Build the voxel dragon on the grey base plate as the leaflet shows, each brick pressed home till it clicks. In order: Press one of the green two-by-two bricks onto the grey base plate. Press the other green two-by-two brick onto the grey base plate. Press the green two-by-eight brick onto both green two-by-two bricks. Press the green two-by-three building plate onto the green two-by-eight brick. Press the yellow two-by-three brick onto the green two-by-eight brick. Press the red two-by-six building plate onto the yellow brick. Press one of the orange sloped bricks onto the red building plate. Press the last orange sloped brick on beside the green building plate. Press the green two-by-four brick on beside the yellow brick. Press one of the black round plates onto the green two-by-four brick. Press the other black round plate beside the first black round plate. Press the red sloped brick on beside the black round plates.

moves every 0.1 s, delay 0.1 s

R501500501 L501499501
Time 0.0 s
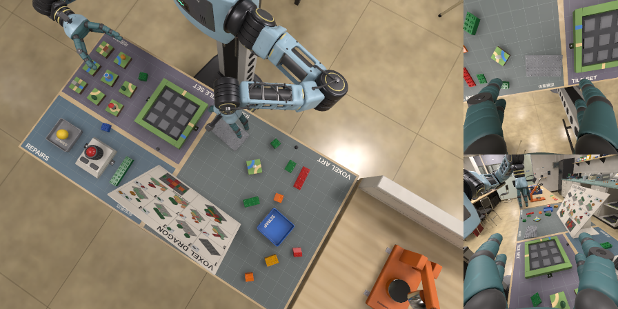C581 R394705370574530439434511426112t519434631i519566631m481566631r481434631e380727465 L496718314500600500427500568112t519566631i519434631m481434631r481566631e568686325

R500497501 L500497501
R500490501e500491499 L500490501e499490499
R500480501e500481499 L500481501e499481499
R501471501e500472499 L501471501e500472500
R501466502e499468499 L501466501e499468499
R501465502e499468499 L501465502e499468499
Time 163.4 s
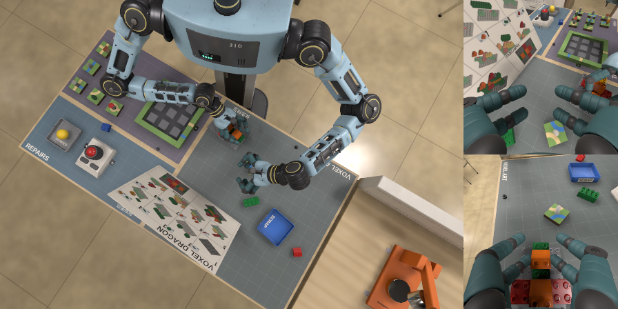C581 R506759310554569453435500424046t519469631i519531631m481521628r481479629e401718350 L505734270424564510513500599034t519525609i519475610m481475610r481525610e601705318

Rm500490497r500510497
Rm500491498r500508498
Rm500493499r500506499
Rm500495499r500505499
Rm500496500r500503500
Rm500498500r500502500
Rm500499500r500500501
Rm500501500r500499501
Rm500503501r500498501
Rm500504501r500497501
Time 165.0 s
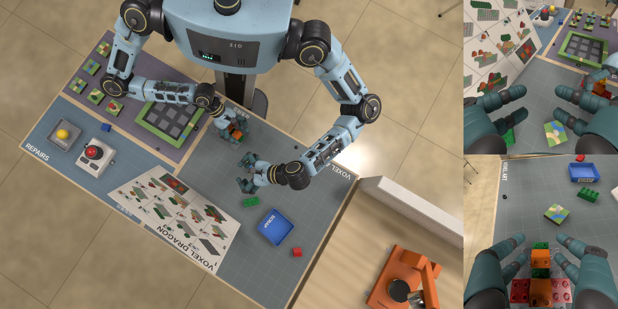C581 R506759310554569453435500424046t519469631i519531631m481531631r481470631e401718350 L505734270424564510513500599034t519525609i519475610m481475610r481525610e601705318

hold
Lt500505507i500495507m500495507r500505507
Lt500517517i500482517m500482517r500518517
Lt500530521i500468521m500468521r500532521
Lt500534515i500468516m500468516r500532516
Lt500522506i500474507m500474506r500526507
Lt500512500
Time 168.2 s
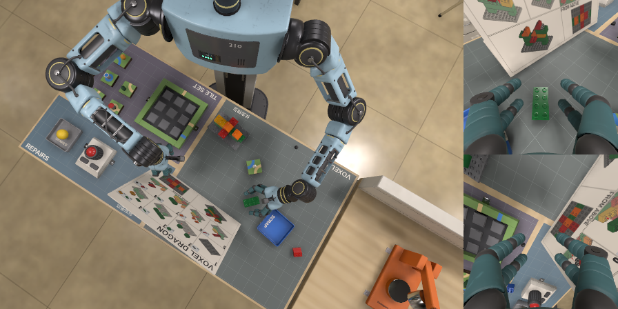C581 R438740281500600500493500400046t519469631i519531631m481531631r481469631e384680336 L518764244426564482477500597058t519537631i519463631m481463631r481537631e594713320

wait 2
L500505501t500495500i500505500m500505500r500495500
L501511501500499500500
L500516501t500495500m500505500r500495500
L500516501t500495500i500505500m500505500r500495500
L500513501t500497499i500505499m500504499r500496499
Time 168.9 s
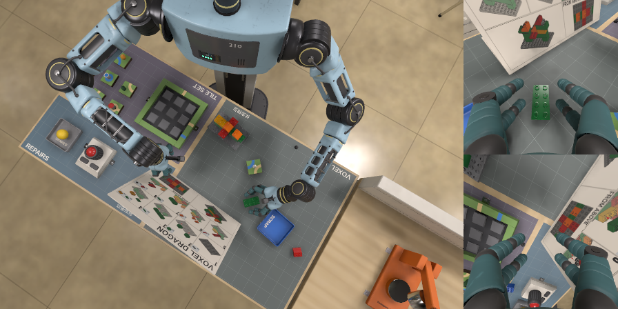C581 R438740281500600500493500400046t519469631i519531631m481531631r481469631e384680335 L518768244426564482477500597049t519532631i519467631m481468631r481533631e593714320

L500509501500500500500t500488498i500519496m500519496r500481496
L500505501t500495499i500508499m500507499r500492499
Lt500487497i500518495m500518495r500481495
Lt500504501i500493501m500493501r500507501
Lm500492502r500508502
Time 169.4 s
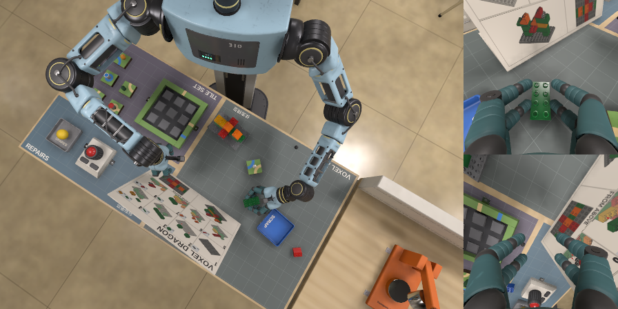C581 R438740281500600500493500400046t519469631i519531631m481531631r481469631e384680335 L518771244425564482476500597022t519521629i519482629m481478630r481522630e592716320

Lt500508502m500490502r500510502
Lm500495501r500505501
Lt500496500i500503501m500504500r500495500
Li500504501m500511500r500492500
Lr500494500
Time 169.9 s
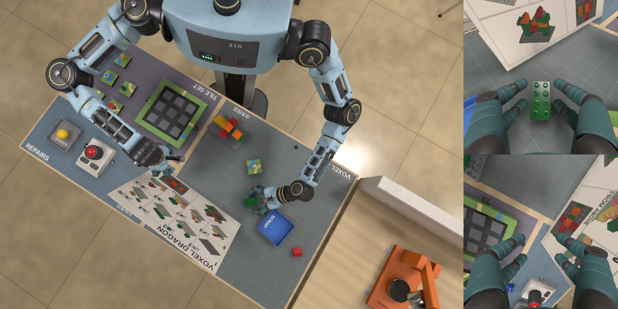C581 R438740281500600500493500400046t519469631i519531631m481531631r481469631e384680335 L518771243426564482476500597036t519526631i519474631m481472631r481528632e592716320

Lt500495500i500505500m500506500r500494500
Li500505500m500501500r500498500
Lt500494498i500510497m500511496r500488496
Lt500487495i500522491m500524490r500475490
Lt500482492i500528486m500533484r500467484
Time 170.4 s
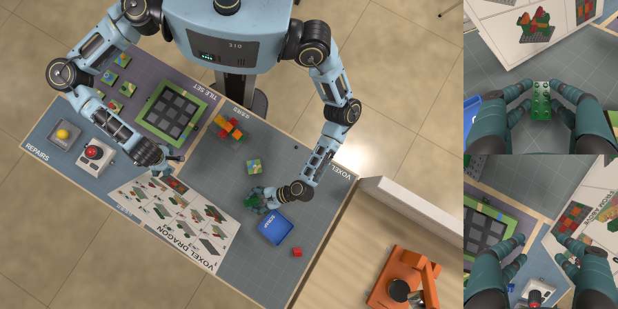C581 R438740281500600500493500400046t519469631i519531631m481531631r481469631e384680335 L518771243426564482476500597020t519519630i519483630m481479631r481522631e592716320

Lt500488495i500520490m500529486r500471487
Lt500509504i500486506m500501500r500497500
hold
Lm500502500r500496500
Lt500504502r500495500
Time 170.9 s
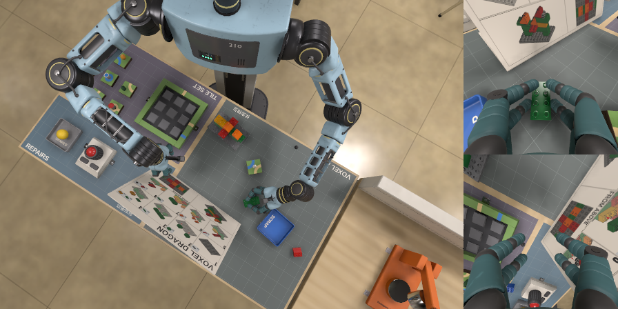C581 R438740281500600500493500400046t519469631i519531631m481531631r481469631e384680335 L518771243426564482476500597014t519517630i519486629m481478631r481523632e592716320

Lm500504500r500494499
L500498502m500505499r500493499
L499491504500501500500m500506499
L497483509500503500500m500507499r500493498
L493473519500506500500r500493498
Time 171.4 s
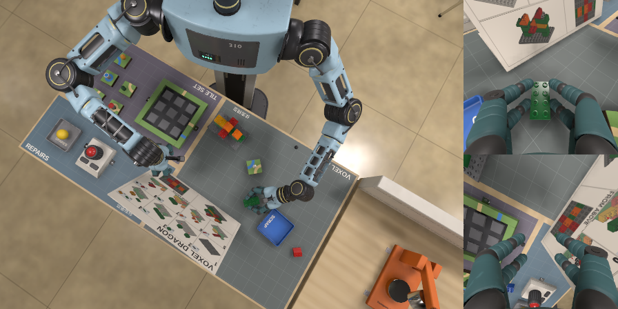C581 R438740281500600500493500400046t519469631i519531631m481531631r481469631e384680335 L518770244425564482477500597021t519519631i519482631m481477632r481522632e592716321

L488466530500510500500m500508498r500492498
L483462542500514500500m500509498
L479463552500517501500r500492498
L475467559500520501500m500510497r500491497
L474472563501521501500m500510497e511490503
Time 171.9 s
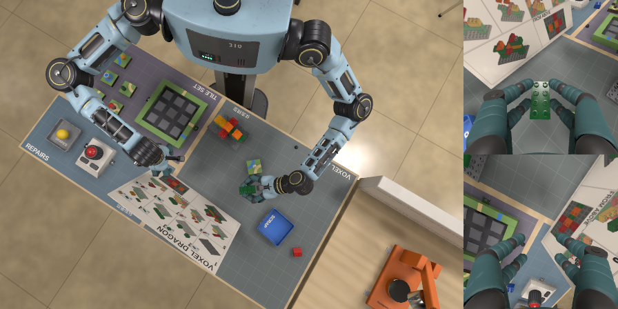C581 R438740281500600500493500400046t519469631i519531631m481531631r481469631e384680335 L513757258424565494492500600021t519519631i519481631m481478632r481521632e598711323

L473478566501523500500m500511496r500490497
L473483567501523500500m500511496
L472488568500523500500m500512496r500489497
L472491569500523501500r500489496
L472494570501524501500m500512496r500488496
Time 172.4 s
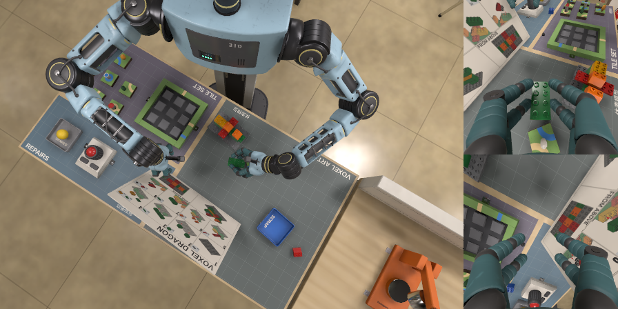C581 R438740281500600500493500400046t519469631i519531631m481531631r481469631e385680335 L502749284426565516522500598021t519519631i519481631m481478632r481521632e602709324

L472496570501524501500m500513496
L472496569501524500500
L472497568500523500500m500514496r500487496
L473499566500522500500
L476502560500520500500m500515495r500486495
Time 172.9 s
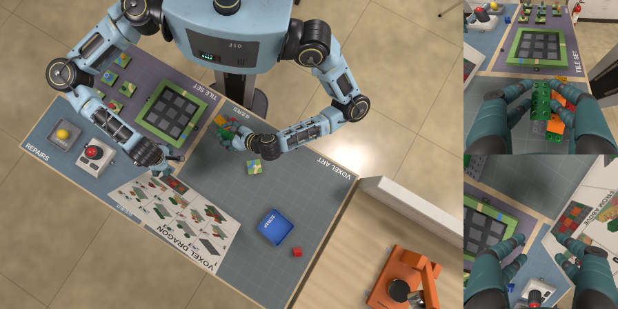C581 R438740281500600500493500400046t519469631i519531631m481531631r481469631e385680335 L491748311434565539551500586021t519519631i519481631m481479632r481521632e597713324

L481508547500516500500
L487513533501512500500
L493512519m500516495r500485495
hold
Lm500517494r500484495
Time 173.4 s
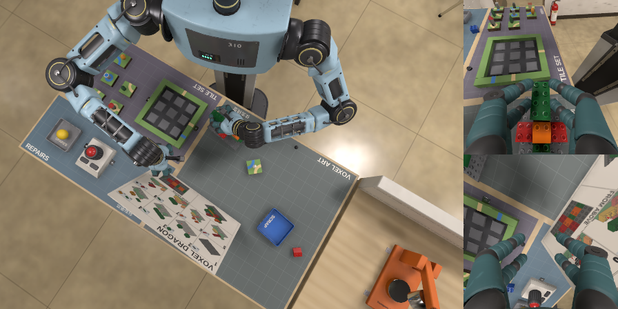C581 R438740281500600500493500400046t519469631i519531631m481531631r481469631e385680335 L485751327442564550566500575021t519519631i519481631m481479632r481521631e590719324

hold
hold
L502502500499499500500m500518494r500483494
L503504500499498500500
L504505499
L503505500m500519493r500482494
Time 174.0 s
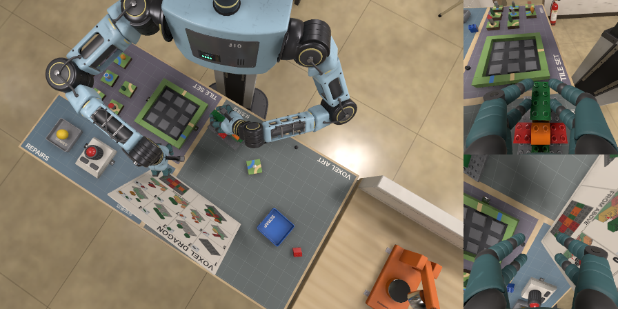C581 R438740281500600500493500400046t519469631i519531631m481531631r481469631e385680335 L486753327442565550565500576021t519519631i519481631m481479631r481521631e590719324

L502504500
L501503500r500481494
L501502500m500520493
L501502500r500481493
Lr500480493
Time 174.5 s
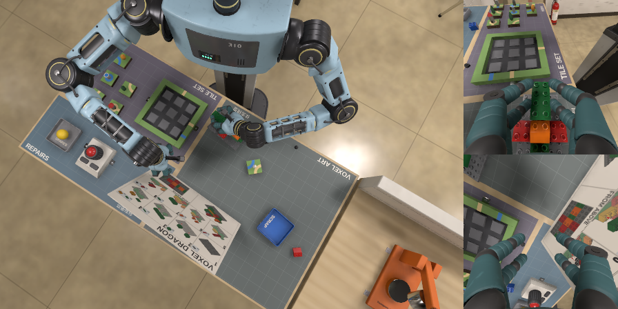C581 R438740281500600500493500400046t519469631i519531631m481531631r481469631e385680335 L486754327442565549565500576021t519519631i519481631m481479631r481521632e591719325

Lm500521493
hold
Lm500521492r500479492
Lm500522492
Lr500478492
hold
L500501501m500523491
L500504501r500477491
L500507501
L500510501
L500513501m500524491r500476491
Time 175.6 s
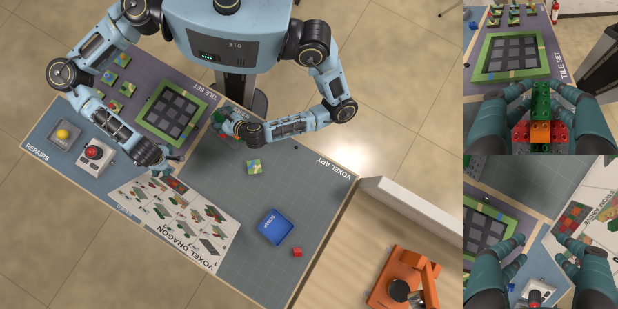C581 R438740282500600500493500400046t519469631i519531631m481531631r481469631e385680335 L486755327442565549565500576021t519519631i519481631m481479631r481521632e591719325

L500512501
L500510501m500524490r500476490
Lr500475490
Lm500525490
L500501501
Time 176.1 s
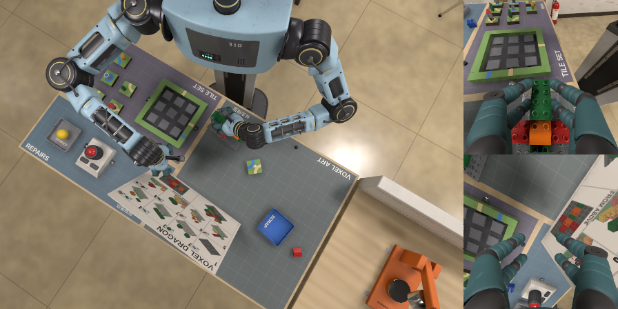C581 R438740282500600500493500400046t519469631i519531631m481531631r481469631e385680335 L486757327442565549565500576021t519519631i519481631m481480631r481521631e590720325

L501497501r500474490
L501496501
R500499501 Lr500474489
L500497502m500526489r500473489
L500498502
